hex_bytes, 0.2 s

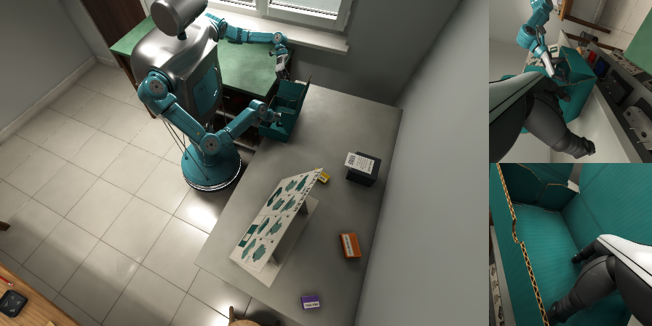R 116 1012 812, 1 100 0, 98 -1 19, 66, tips 15 -10 124, 14 99 126, 6 44 65. L 180 941 1088, 44 84 -33, 39 15 91, 53, tips 15 -1 124, 15 -93 125, 6 -44 74. Base. Camera 1805, -5 86 51, 100 6 0

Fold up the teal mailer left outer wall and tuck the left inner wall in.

8008008008008008007667FB7F27FE8048127F58007FD80E7587807AF8B19FF79D72F800800800800800800800800800800800800
